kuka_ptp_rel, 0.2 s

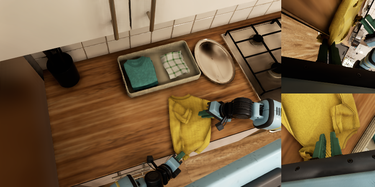R joints 121 44 -83 105 88 -65 -82, 571 -119 969, 31 43 -85, 50 68 53, 12. L joints 118 52 -104 136 -145 27 -40, 431 35 922, 38 -79 -49, 22 -44 87, 5. Torso joints 367. Base. Camera 330 266 1944, 40 -13 -91, -29 -96 1

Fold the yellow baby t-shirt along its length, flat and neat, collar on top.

R: PTP_REL {A1 0.09, A2 0.10, A3 0.21, A4 -0.35, A5 0.68, A6 -0.37, A7 -0.32}
L: GRIP(2.3)
